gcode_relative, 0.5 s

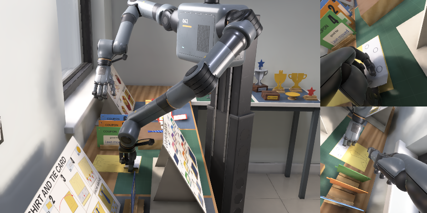R 386 -309 253, -19 -18 -97, 70 66 -26, 0, tips 67 95 79, 27 81 104, 6 85 111, -16 79 106. L 428 -37 1, 6 8 -99, 39 92 10, 10, tips 16 -25 108, 25 -58 107, 6 -44 73, -13 -40 66. Base. Camera 1070 1074 717, -55 -77 -32, -82 58 1

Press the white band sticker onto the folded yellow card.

T2 G91 G1 X2.8 Y4.5 Z-1.2 A0.0 B0.0 C0.0 S27.1
T2 M100 (thumb) -0.4 9.6 0.0
T2 M100 (index) 1.2 -17.8 1.0
T2 M100 (ring) 0.3 -0.1 1.0
